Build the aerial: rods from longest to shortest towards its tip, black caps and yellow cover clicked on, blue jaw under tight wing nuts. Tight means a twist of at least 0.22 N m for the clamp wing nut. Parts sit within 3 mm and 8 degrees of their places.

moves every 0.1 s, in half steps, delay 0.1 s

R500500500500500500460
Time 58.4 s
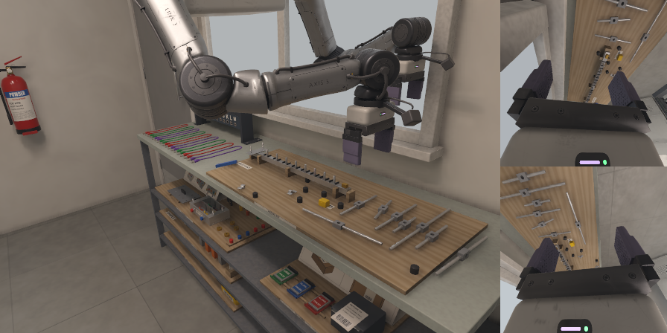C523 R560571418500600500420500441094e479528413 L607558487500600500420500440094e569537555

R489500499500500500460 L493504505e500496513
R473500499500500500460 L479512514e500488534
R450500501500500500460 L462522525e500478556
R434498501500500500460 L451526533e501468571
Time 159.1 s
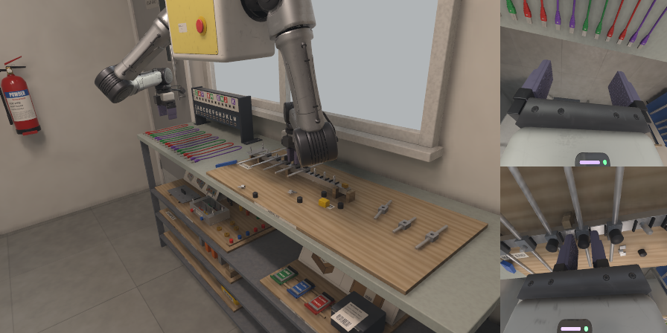C523 R534617532500600500559500419024e538573450 L399592627500600500561500421094e377541548

R500486500
hold
hold
R500500500500500500476
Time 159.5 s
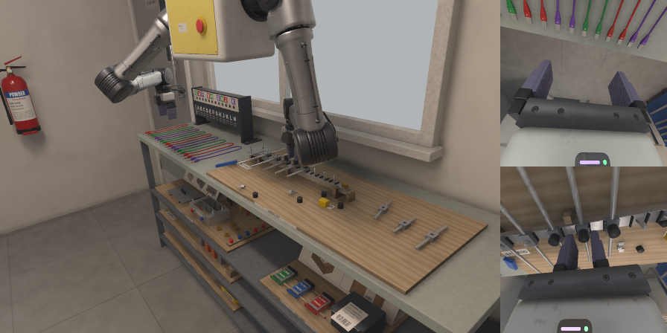C523 R534614532500600500559500419024e538573450 L399592627500600500561500421094e377541548

hold
hold
hold
hold
hold
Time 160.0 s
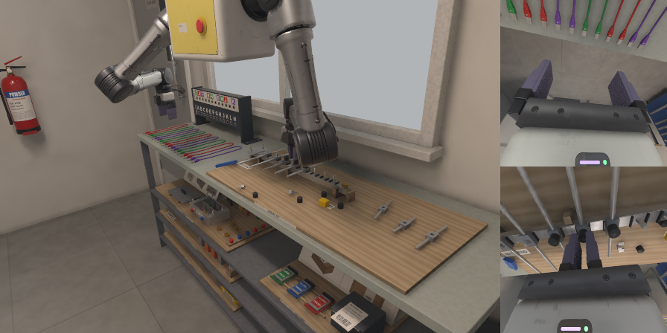C523 R534614532500600500559500419002e538573450 L399592627500600500561500421094e377541548

hold
hold
hold
R500506500
R500514500
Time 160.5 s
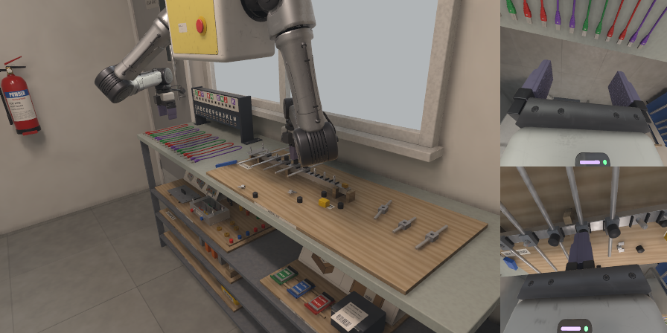C523 R535615532500600500559500419000e538573450 L399592627500600500561500421094e377541548

R500518500
R500522500
R500526500
R500530500
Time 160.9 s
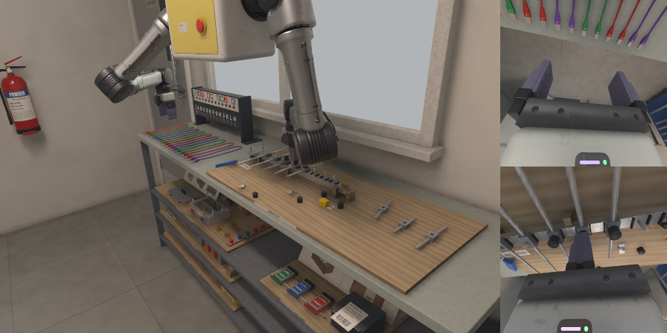C523 R535615532500600500559500419000e537573450 L399592627500600500561500421094e377541548

hold
hold
R500512500500500500500
R501494496500500500528
R500480477
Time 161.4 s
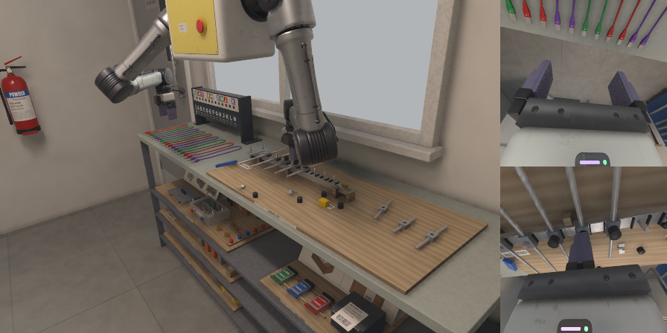C523 R534615531500600500559500420000e537573450 L399592627500600500561500421094e377541548

R498472453
R495486428
R495504412
R495514405e508460405
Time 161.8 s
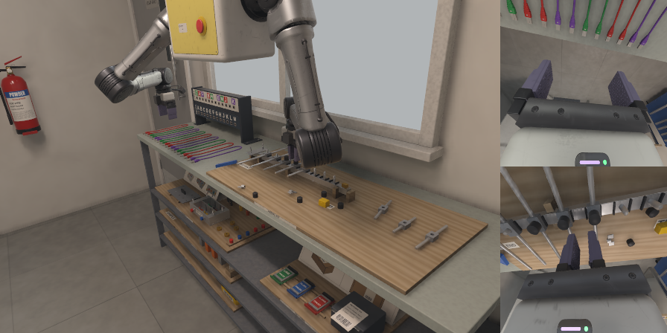C523 R534612517500600500559500419026e538569436 L399592627500600500561500421094e377541548

R496518404e509454406
R495518405e507450409
R494518407e507448416
R495518418
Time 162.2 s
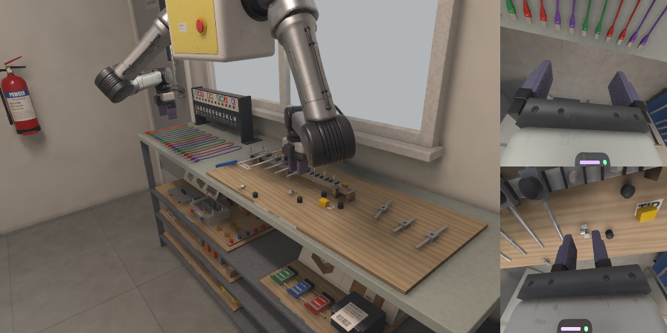C523 R532616497500600500559500420028e539559416 L399592627500600500561500421094e377541548

R497518429
R498518448
R497518462
R499512482
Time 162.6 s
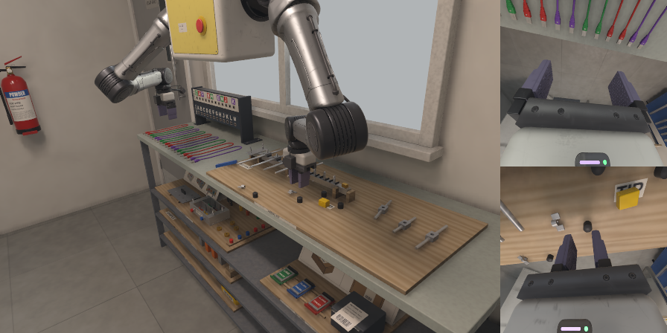C523 R532620485500600500559500420028e540551407 L399592627500600500561500421094e377541548

R499504494
hold
hold
R500516500
R502532501
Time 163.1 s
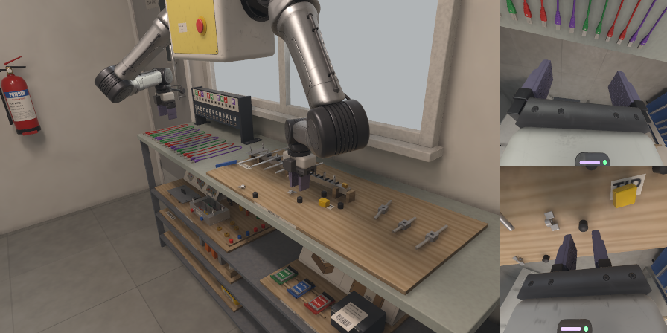C523 R532621484500600500559500420028e540551406 L399592627500600500561500421094e377541548

R502540501
R499538502
R498534499
R498526499
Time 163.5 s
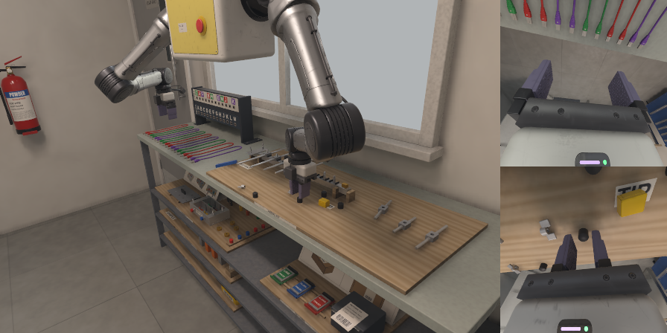C523 R532629484500600500559500419028e538553408 L399592627500600500561500421094e377541548

R500514500
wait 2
R500500500500500500472
hold
R500502500
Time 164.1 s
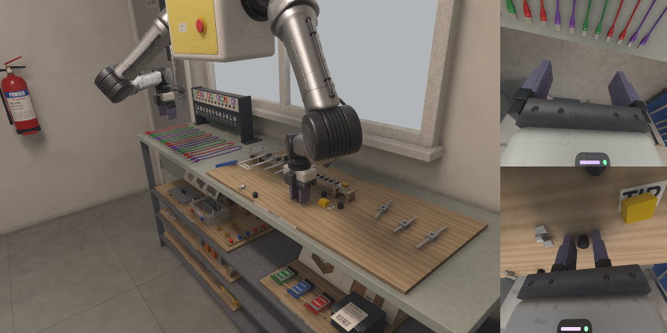C523 R532631484500600500559500420028e538554409 L399592627500600500561500421094e377541548

hold
hold
hold
hold
